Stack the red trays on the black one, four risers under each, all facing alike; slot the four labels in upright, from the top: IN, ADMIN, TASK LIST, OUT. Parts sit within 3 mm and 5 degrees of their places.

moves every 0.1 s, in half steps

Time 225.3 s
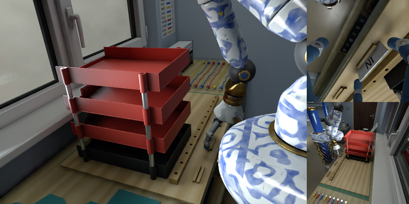C525 R546621422481598508411480541113t500436647i556532647m444532647e529484408

hold
Rt500499500i500499500m500499500
Rt500502500i495497500m505497500
Rt500499500i498499500m501499500
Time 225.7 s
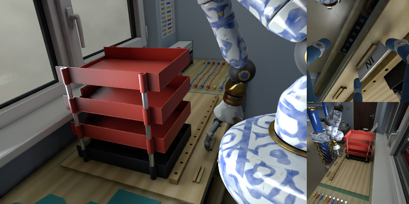C525 R546621422481598508411480541106t500439647i553530647m447530647e529484408

Rt500501500i497498500m503498500
Rt500506500i490495500m510495500
Rt500512500i483491500m517491500
Rt500499500i500501500m500501500
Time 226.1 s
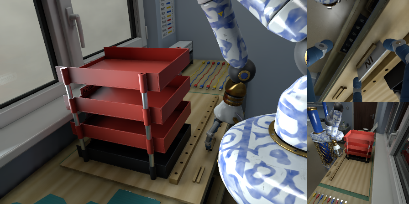C525 R546621422481598508411480541097t500445647i551527647m449527647e529484408

Ri501504500
Rm499505500
Ri500503500
Rm501502500
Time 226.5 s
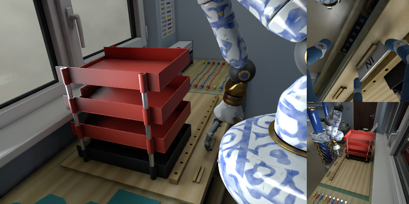C525 R546621422481598508411480541104t500441647i552530647m447530647e529484408

hold
Rt500503500i501501500m499501500
Rt500505500i501500500m499500500
R498500496e485506494
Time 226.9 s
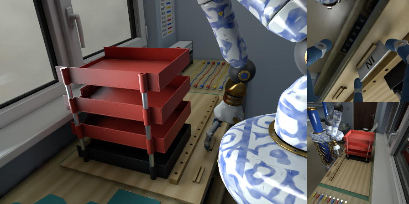C525 R546621422481598508411480541104t500443647i553531647m447531647e529484408

Re480508491
Re482508492
hold
Rt500496500i499499500m501499500
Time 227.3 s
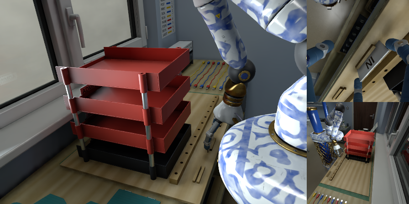C525 R545621421481598508411480541103t500445647i553531647m447531647e526485406

Rt500500499i494496500m506496500
Rt500500499i497498500m503498500
Rt500503500i501500500m499500500
Rt500499500i497499500m503499500
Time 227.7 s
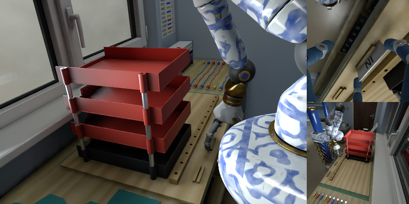C525 R545621421481598508411480541101t500445646i552529647m448529647e526485406

Rt500502500i492496500m508496500
Rt500502500
Rt500503500
hold
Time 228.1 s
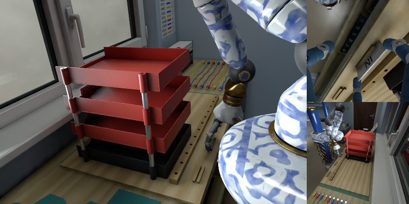C525 R545621421481598508411480541097t500447647i551527646m449527647e526485406

hold
hold
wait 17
R497476501
R496448502
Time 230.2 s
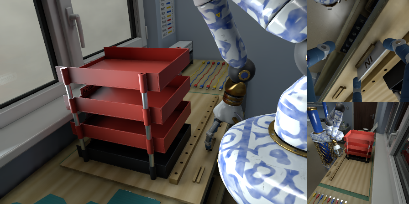C525 R545619421481598508411480541096t500447647i551527647m449527647e526483405

R493424505
R486406508500502500500
R481394510
R480392512
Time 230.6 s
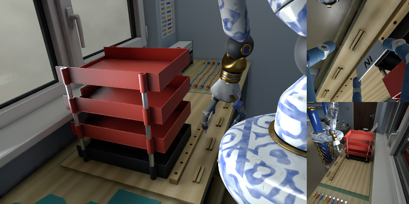C525 R542600423481598508411479541096t500447647i551527647m449527647e538463391

R481392510501500498500
R481392505
R482390499
R485390498500500500500
